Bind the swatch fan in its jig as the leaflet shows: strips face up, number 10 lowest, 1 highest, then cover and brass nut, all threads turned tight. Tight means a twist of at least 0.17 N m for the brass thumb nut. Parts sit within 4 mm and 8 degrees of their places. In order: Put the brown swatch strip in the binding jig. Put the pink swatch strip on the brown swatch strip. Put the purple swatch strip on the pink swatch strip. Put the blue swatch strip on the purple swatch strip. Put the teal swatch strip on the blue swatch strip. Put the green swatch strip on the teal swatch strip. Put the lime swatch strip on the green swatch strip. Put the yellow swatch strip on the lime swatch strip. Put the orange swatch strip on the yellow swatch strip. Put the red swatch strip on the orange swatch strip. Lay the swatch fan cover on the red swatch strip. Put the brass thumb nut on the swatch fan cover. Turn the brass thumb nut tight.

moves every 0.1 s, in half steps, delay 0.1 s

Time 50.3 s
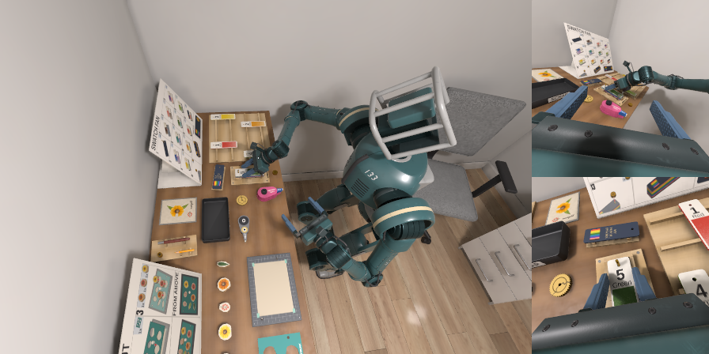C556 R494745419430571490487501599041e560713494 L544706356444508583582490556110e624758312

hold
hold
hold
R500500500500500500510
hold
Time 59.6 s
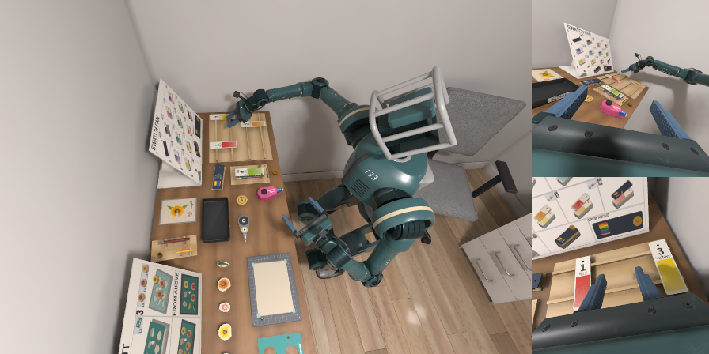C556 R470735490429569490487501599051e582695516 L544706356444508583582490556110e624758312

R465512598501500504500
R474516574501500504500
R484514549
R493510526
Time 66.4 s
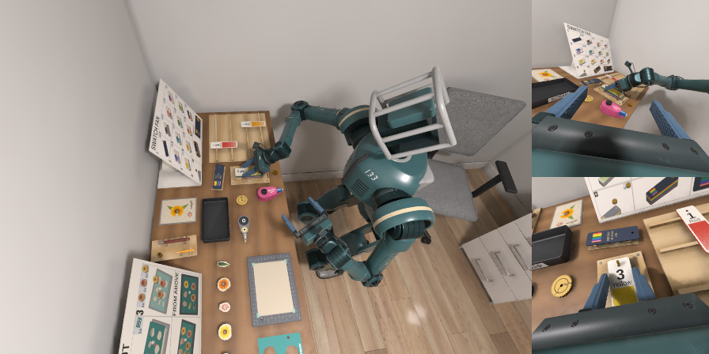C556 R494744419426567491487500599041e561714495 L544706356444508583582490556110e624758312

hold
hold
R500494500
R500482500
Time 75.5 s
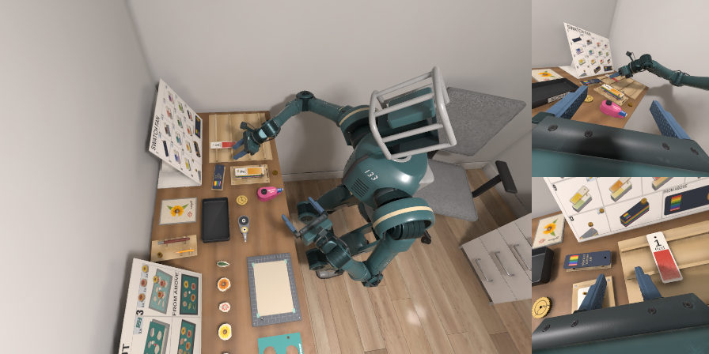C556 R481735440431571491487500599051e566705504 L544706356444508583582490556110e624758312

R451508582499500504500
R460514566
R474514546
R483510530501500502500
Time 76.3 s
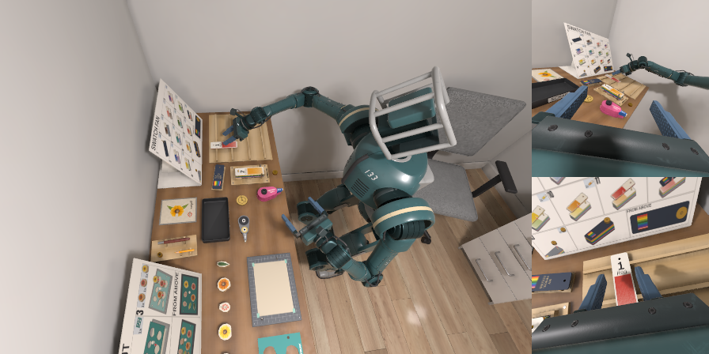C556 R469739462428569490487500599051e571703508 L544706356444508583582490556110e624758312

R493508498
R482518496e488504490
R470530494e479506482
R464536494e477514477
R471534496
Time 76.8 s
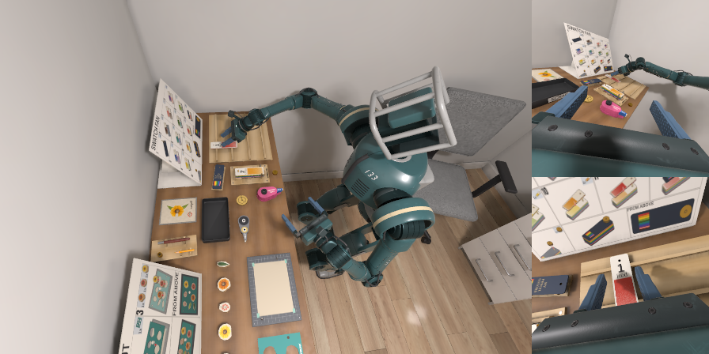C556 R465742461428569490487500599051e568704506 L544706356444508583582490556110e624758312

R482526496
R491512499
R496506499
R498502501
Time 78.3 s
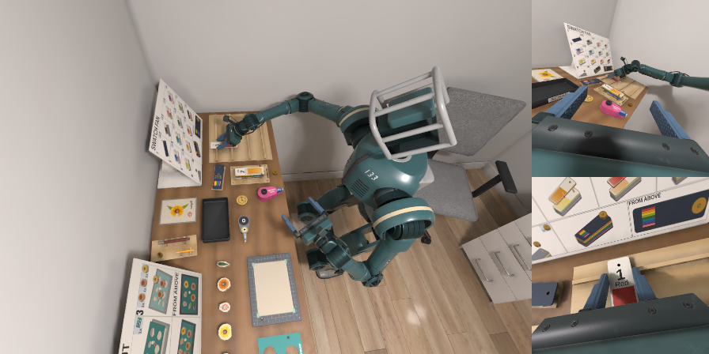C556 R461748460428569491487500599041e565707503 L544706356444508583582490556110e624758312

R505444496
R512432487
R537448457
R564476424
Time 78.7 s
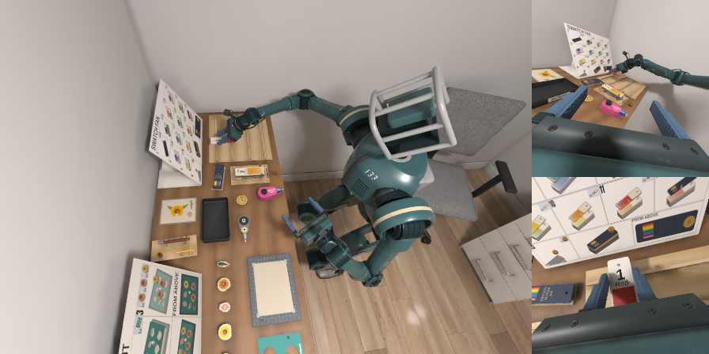C556 R462736458428569491487500599041e565704504 L544706356444508583582490556110e624758312

R576496406
R581504402
R581506400
R580506403498500501500e480518473
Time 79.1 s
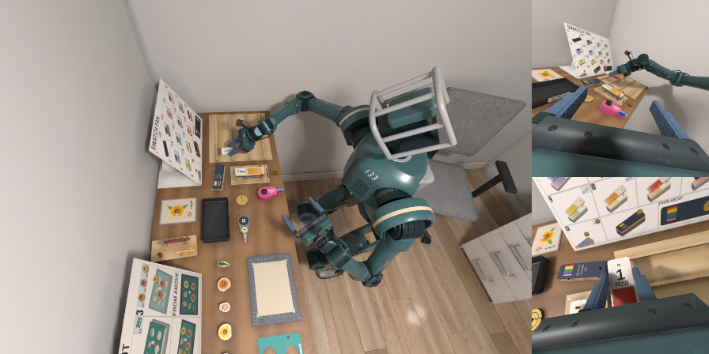C556 R479735439428569491487500599041e565706503 L544706356444508583582490556110e624758312

R571510414
R558514430
R542516451
R525512470
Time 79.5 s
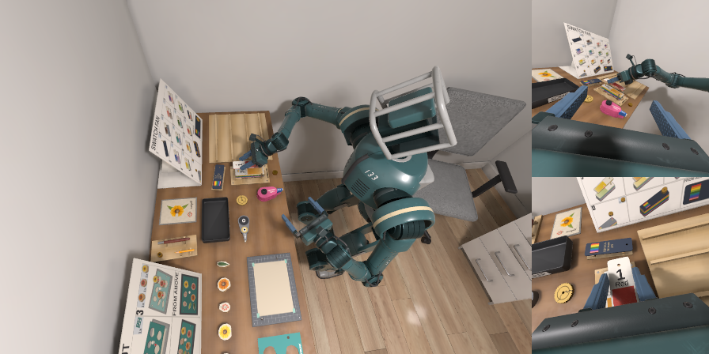C556 R492737422428569490487500599041e561710497 L544706356444508583582490556110e624758312

R512508485
R504504494
hold
hold
R496502501
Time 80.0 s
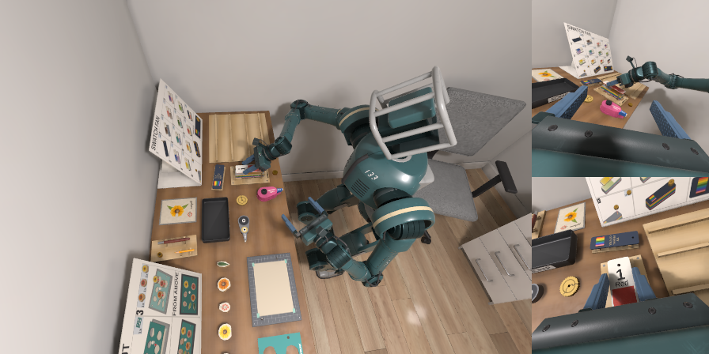C556 R495738419428569490487500599041e560712494 L544706356444508583582490556110e624758312

R494506500
R496512499
R500516500
R500516500
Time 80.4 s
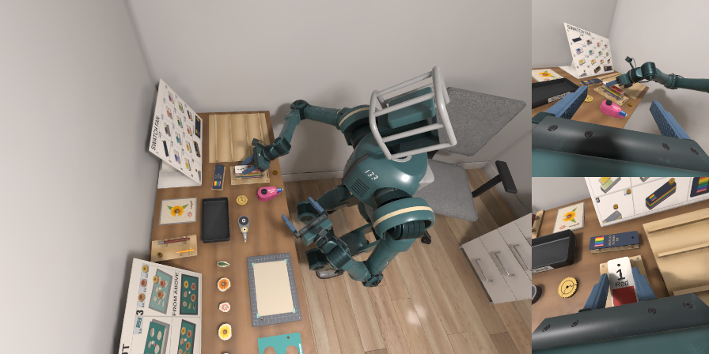C556 R494739419428569491487500599041e560713494 L544706356444508583582490556110e624758312

R500512500
R499510498
hold
R500504500
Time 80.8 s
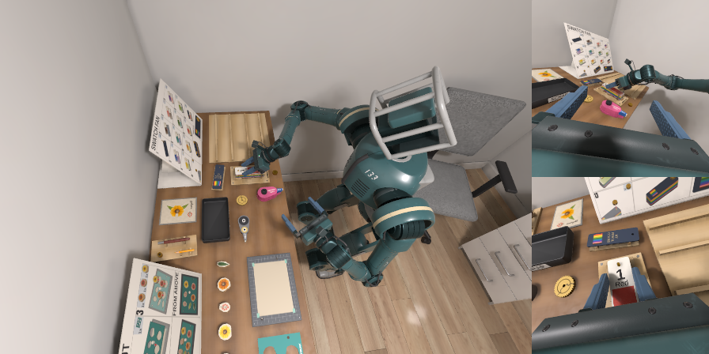C556 R494742419428569490487500599041e560714494 L544706356444508583582490556110e624758312

hold
hold
hold
R500500500500500500510
hold
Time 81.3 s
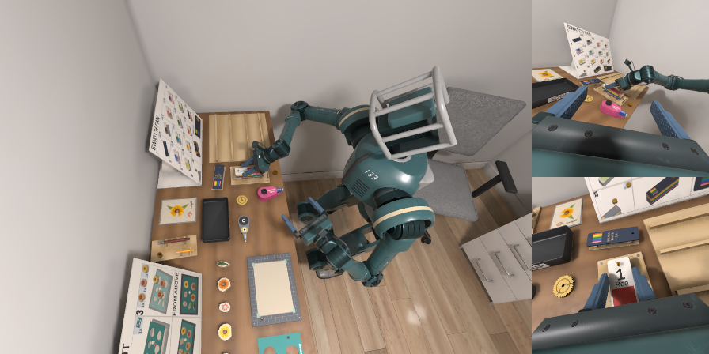C556 R494743419428569490487500599041e560714494 L544706356444508583582490556110e624758312

hold
hold
R500496500
R500486500
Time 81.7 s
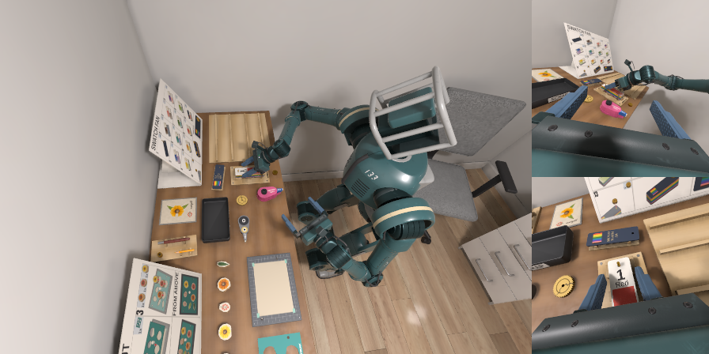C556 R494743419428569490487500599051e560714494 L544706356444508583582490556110e624758312

R500470500
R500450500
R500436500
R502434499
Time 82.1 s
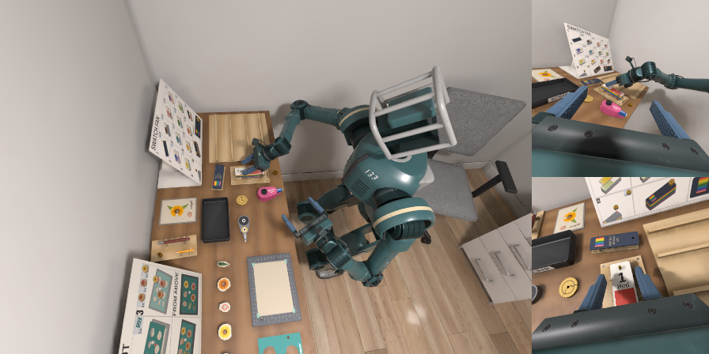C556 R494737419428569490487500599051e559712494 L544706356444508583582490556110e624758312

R500444500
R500460500
R500478500e493486498
Re496490499
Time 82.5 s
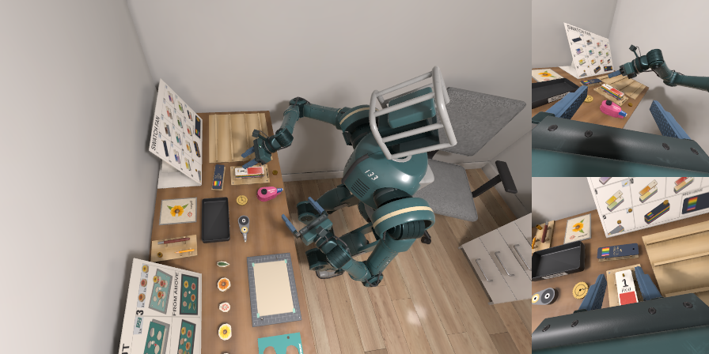C556 R494725419428569490487500599051e556708493 L544706356444508583582490556110e624758312

hold
R500500500
hold
B500501500
B501504500
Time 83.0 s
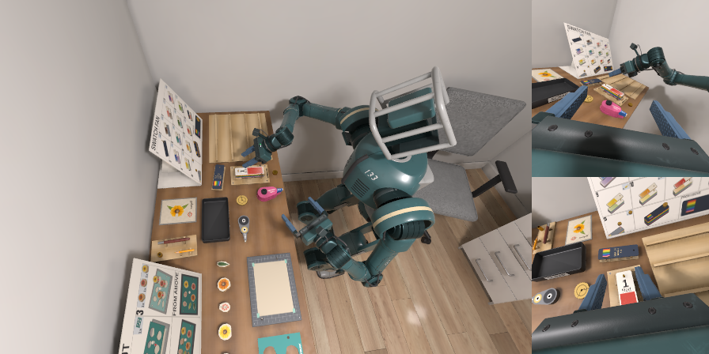C556 R494724419428569490487500599051e556707493 L544706356444508583582490556110e624758312

B502507500
B503512500
B504516500
B505520500
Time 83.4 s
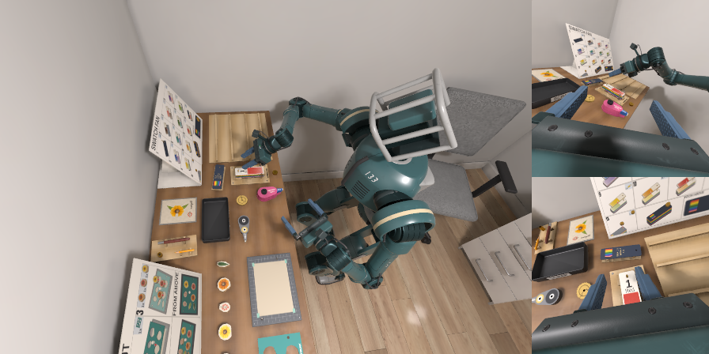C556 R494724416428569490487500599051e556707491 L544706354444508583582490556110e623758309

B506523501
B507526501
B508529500
B509532500
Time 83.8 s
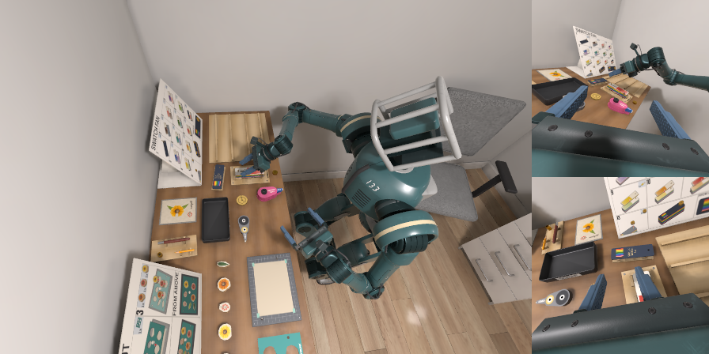C556 R492724407428569490486500599051e554707481 L543706344444508582582490557110e622758299

B510534500
B510536501
B510538501
B510539501
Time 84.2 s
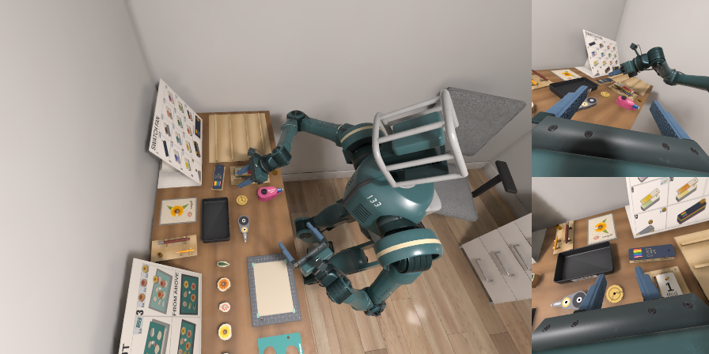C556 R490724392428569490486500599051e552707466 L540706329444508582582490557110e620758285

B510539500
B511539500
B511540500
B511539501
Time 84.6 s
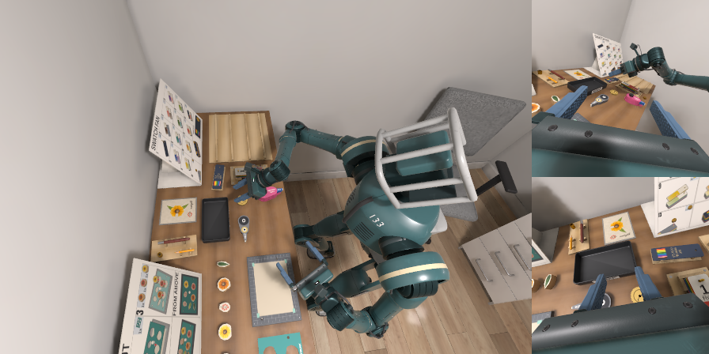C556 R488724375428569490486500599051e549707449 L538706312444508582582490557110e618758268

B510538501
B509537501
B509535500
B509532500
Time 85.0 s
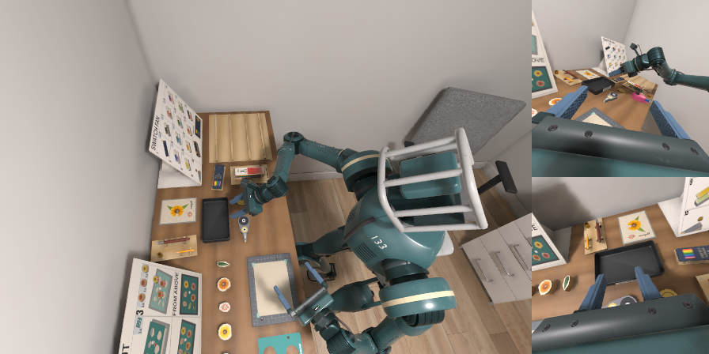C556 R485724358428569490486500599051e547707432 L536706295444508582582490557110e616758251

B508530500
B507527501
B506524501
B506520500
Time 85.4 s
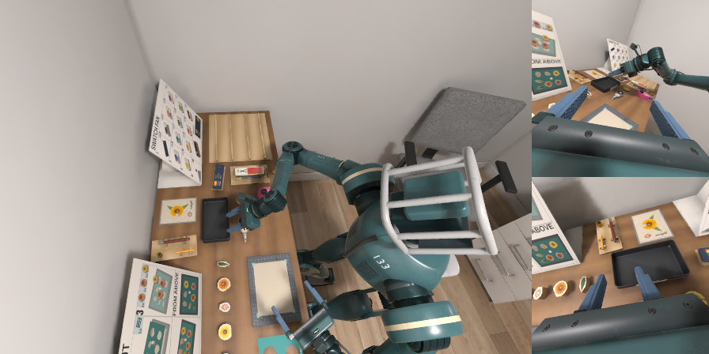C556 R483724344428569490486500599051e545707419 L534706282444508582582490557110e614758238

B505517500
B504513500
B502509500
hold
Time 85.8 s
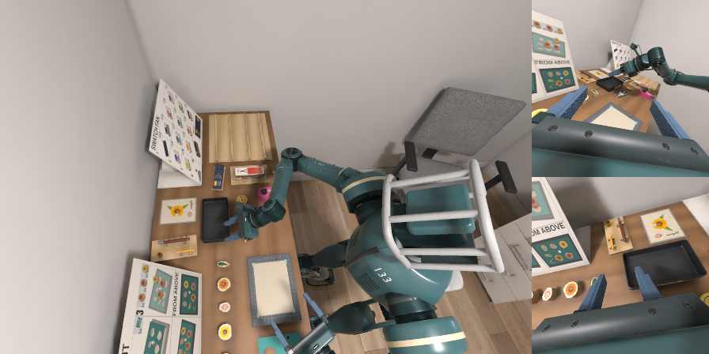C556 R482724337428569490486500599051e544707411 L533706274444508582582490557110e613758230

hold
hold
hold
hold
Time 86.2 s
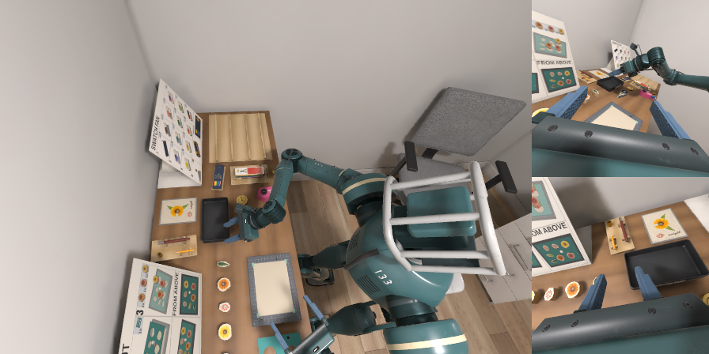C556 R482724336428569490486500599051e544707411 L533706274444508582582490557110e613758229

R497502514500508500500
R490504531500518500500
R481510560500536500500
R477514587500552500500
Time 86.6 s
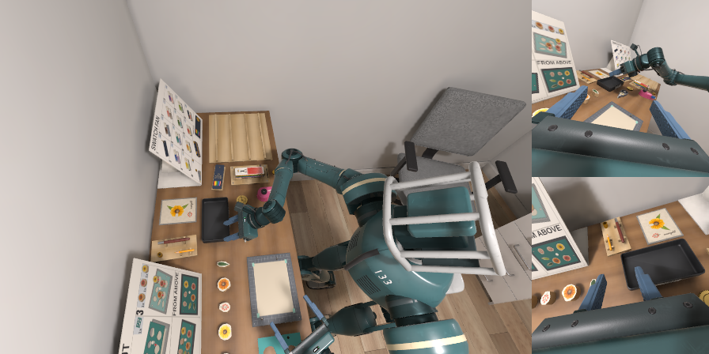C556 R481725339428569494492500600051e544707411 L533706273444508582582490557110e613758229

R471516608498566501500
R471518619498574501500e498480507
R472520623499576498500e491454510
R473518625500578500500e485440505
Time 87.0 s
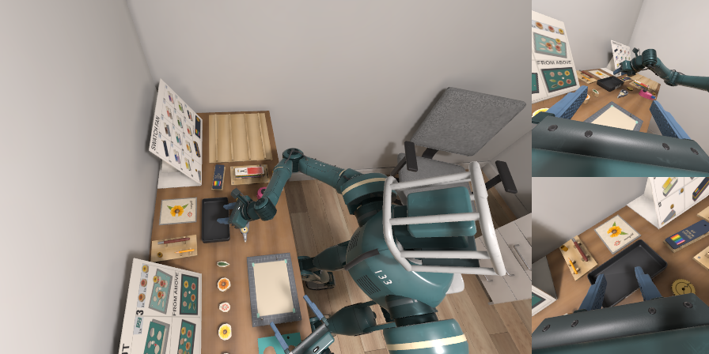C556 R476728360432569526536500593051e545706412 L533706273444508582582490557110e613758229

R474520622498578501500e485446501
R476520620498578501500e483446494
R477520619497578499500e476452481
R478518615498578501500e476462475
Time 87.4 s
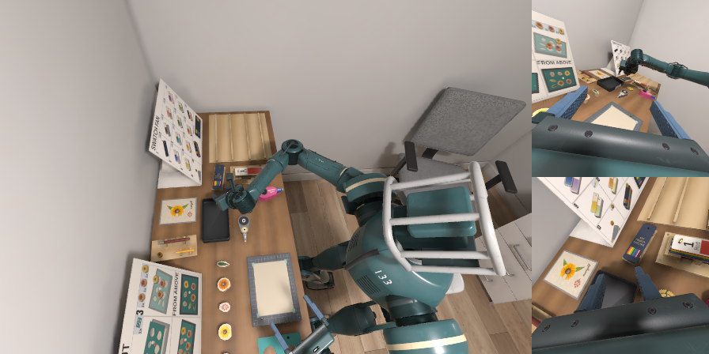C556 R471732386457569558580500559051e542695413 L533706273443508582582490557110e613758229

R483520604500570500500
R485522588500560500500
R490522561500542500500
R494516536500526500500
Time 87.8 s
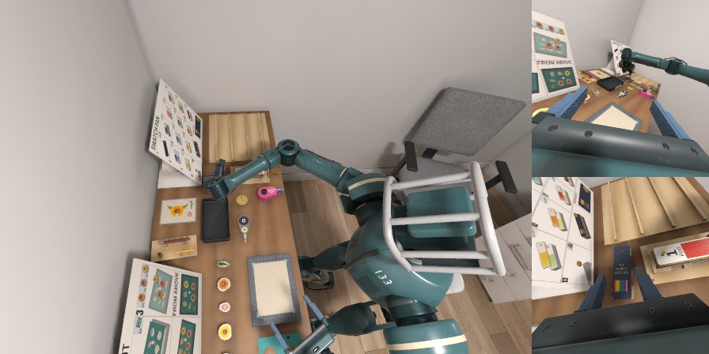C556 R467736408492569572599500511051e537691406 L533706273443508582582490557110e613758229

R497508514
hold
hold
hold
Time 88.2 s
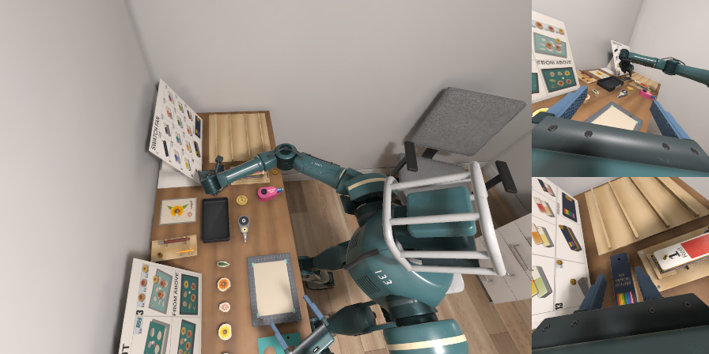C556 R466738413500569572600500500051e535692403 L533706273444508582582490557110e613758229

R498508507
R498518518
R498532530
R499538537
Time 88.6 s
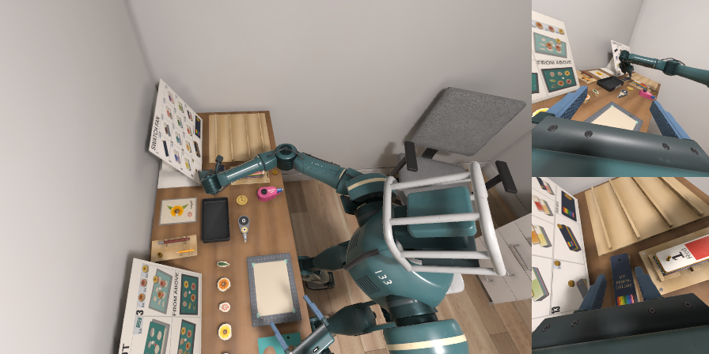C556 R466741415500569572600500500051e535692404 L533706273444508582582490557110e613758229

R501534532
R501526519
R499516509
R499506503
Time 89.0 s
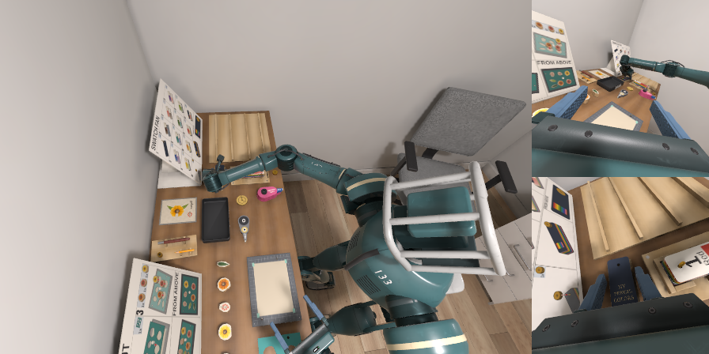C556 R466748421500569572600500500051e536695405 L533706273444508582582490557110e613758229

hold
R500500500500500500482
hold
hold
hold
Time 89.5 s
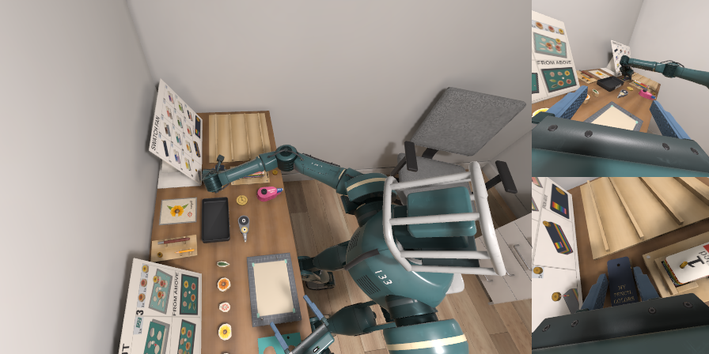C556 R466748421500569572600500500042e536695405 L533706273444508582582490557110e613758229

hold
R500500500500500500491
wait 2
R500490500
R502474499
R502452499
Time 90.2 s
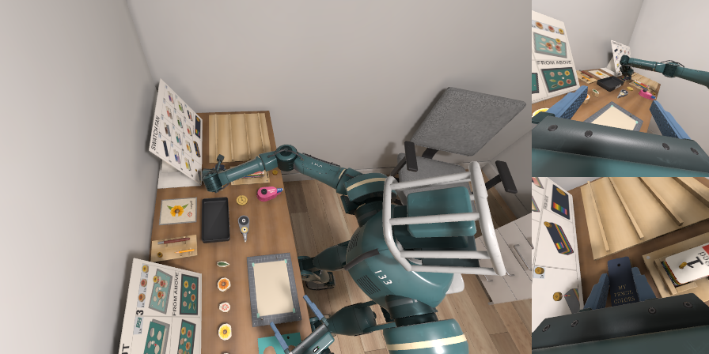C556 R466747421500569572600500500041e536695405 L533706273444508582582490557110e613758229

R504440501
R516450503
R527466503500496500500
R530484506500484500500
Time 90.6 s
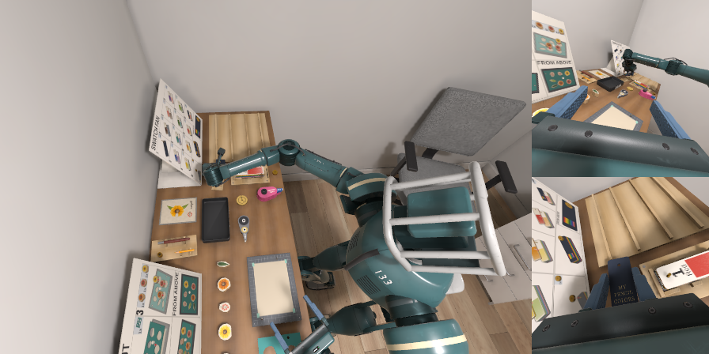C556 R468736421500569572600500500041e538691408 L533706273444508582582490557110e613758229

R532494505500470500500
R531502504499452498500
R529504502499440498500
R526502501502432499500
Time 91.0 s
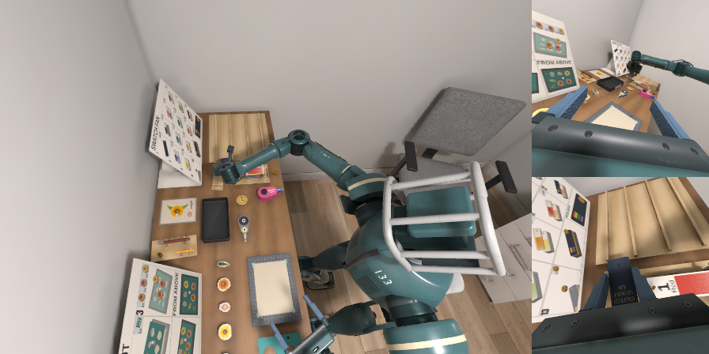C556 R475735422480569569596500527041e548689420 L533706273444508582582490557110e613758229

R525502499502428499500
R528502496500428500500
R530504495500428500500
R530502493502428499500
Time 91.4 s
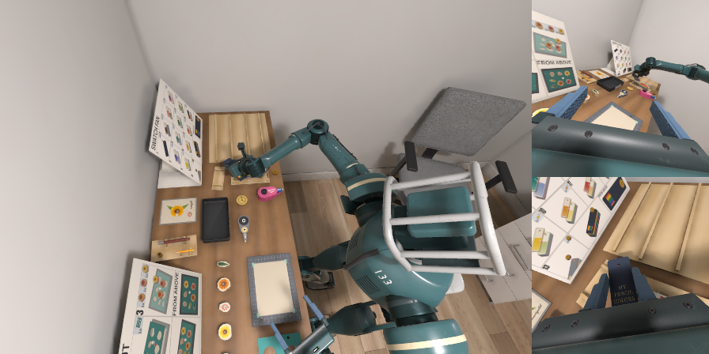C556 R480735422448569551570500571041e568687434 L533706273444507582582490557110e613758229

R531504493501426497500
R533504492499426498500
R536504493499428498500
R536504493500436500500e580488509
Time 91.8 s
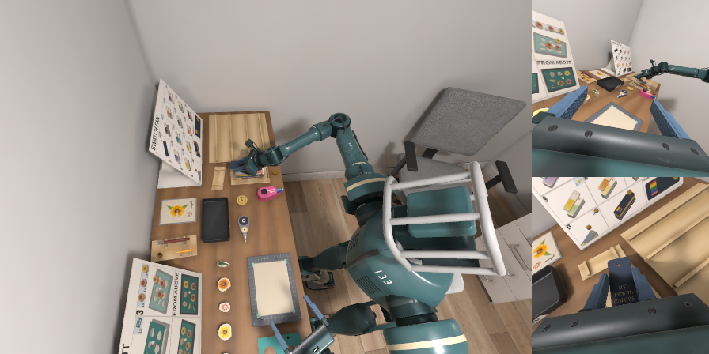C556 R487736420430569518524500597041e591683441 L533706273444507582582490557110e613758229

R535504496500446500500
R532502499500462500500
R526502501500476500500
R513502500
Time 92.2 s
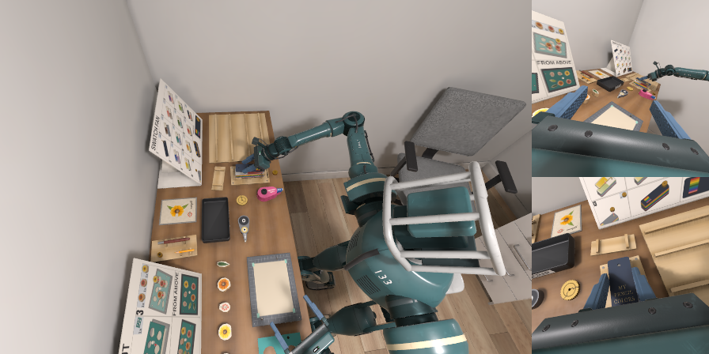C556 R494736419428569493490500600041e604681441 L533706273444508582582490557110e613758229

R504502501
hold
hold
R496504501500498500500
R494506500
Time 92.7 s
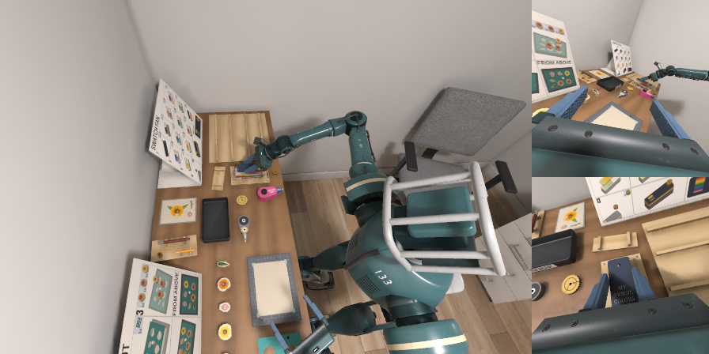C556 R496736419428569491487500599041e606680441 L533706273444508582582490557110e613758229

R493508498
R493506498500498500500
R496504499
R498502501
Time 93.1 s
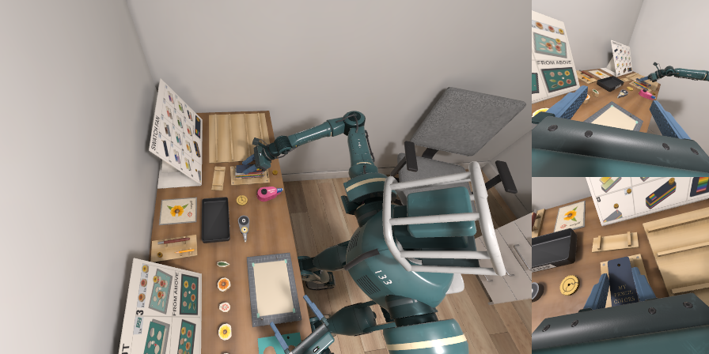C556 R494738419428569490486500599041e605680441 L533706273444508582582490557110e613758229

hold
hold
R496502499
R493504498
R496510499
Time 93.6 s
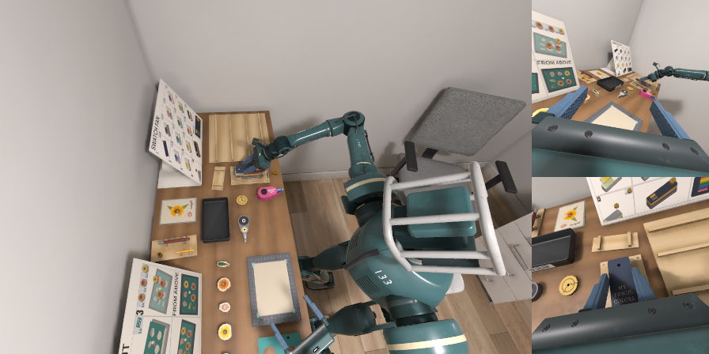C556 R494738419429569489486500599041e604680441 L533706273444508582582490557110e613758229

R500514500
R502514499
R500512500
R500508500
